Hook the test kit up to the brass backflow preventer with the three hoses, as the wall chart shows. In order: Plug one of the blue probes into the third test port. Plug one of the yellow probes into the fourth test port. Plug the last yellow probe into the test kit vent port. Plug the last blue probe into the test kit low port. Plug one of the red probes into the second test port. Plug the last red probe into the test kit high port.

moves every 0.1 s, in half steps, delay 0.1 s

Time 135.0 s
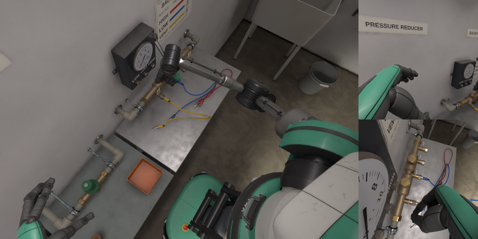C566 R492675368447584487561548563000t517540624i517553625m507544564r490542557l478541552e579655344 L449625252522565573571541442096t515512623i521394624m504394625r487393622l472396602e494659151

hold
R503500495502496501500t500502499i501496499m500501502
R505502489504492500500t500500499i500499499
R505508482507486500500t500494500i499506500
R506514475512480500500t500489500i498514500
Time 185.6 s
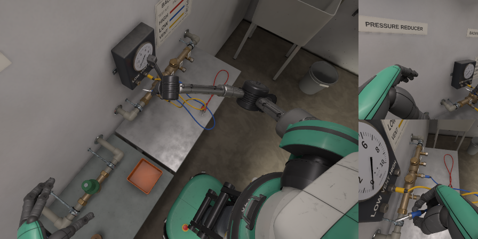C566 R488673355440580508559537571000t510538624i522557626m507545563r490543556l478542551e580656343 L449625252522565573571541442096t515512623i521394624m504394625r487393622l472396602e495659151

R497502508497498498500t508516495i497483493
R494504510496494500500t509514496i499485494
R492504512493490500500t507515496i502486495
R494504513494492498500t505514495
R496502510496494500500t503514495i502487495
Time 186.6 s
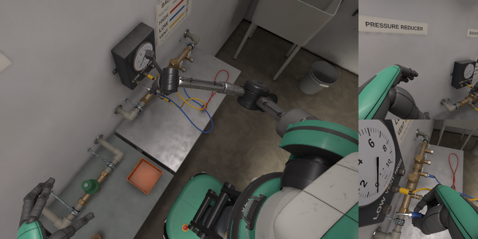C566 R487675358441581500555541573001t511535624i516558626m507545563r490543556l478542551e581656344 L449625252522565573571541442096t515512623i521394624m504394625r487393622l472396602e495659151

hold
hold
R500498500
R496498502499502497500
R494498506498504496500t502512497
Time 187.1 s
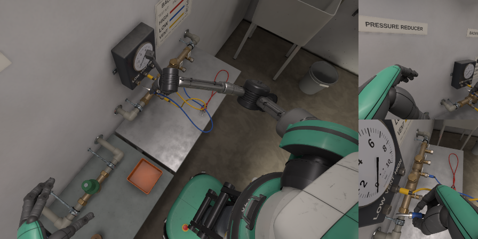C566 R486675358441581500555541573001t510535624i516558626m507545563r490543556l478542551e580655344 L449625252522565573571541442096t515512623i521394624m504394625r487393622l472396602e495659151

R493496507496504495500
R492496509496504495500
R490496508498504496500
R491496506499502497500
R491496506499502497500
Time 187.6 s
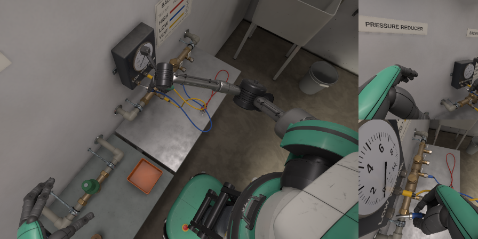C566 R484674360444583499559540570001t509535624i516557626m507545563r490543556l478542551e576654343 L449625252522565573571541442096t515512623i521394624m504394625r487393622l472396602e495659151

R491496504498502496500
R490494501495506492500
R491490499493510488500
R489490498494512487500
R488490500493510488500
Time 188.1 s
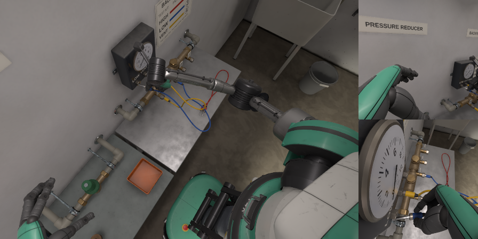C566 R482673361451587499567538564000t507536624i516557626m507545563r490543556l478542551e568650341 L449625252522565573571541442096t515512623i521394624m504394625r487393622l472396602e495659151

R488494500494508491500e473478494
R492496502497506493500
hold
R500498500498500499500
hold
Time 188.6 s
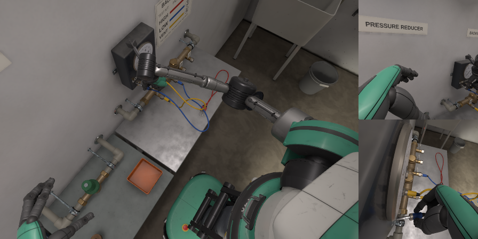C566 R480672361455589498571537560000t507535624i516557626m507545563r490543556l478542551e564647340 L449625252522565573571541442096t515512623i521394624m504394625r487393622l472396602e494659151

hold
hold
R503500499501498503500
R508500498500496504500
R513500499497494508500
R515502498496494510500
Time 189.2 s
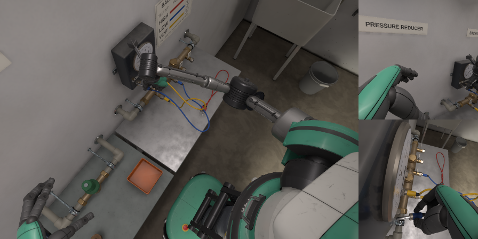C566 R481672360453588497569539561000t507535624i516557626m507545563r490543556l478542551e567649341 L449625252522565573571541442096t515512623i521394624m504394625r487393622l472396602e495659151

R517506499495492511500
R515508502497492512500
R511510505497490512500
R510512506496490514500
R508510505495494511500
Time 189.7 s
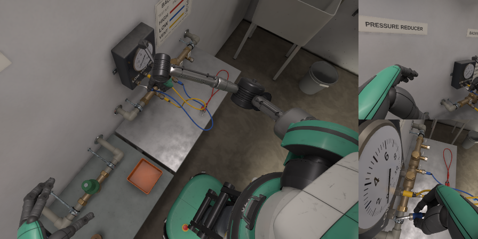C566 R485674361444582490559548565000t507535624i516557626m507545563r490543556l478542551e577653343 L449625252522565573571541442096t515512623i521394624m504394625r487393622l472396602e495659151

R507506504497496508500
hold
R502500501500498500500
hold
R500500500
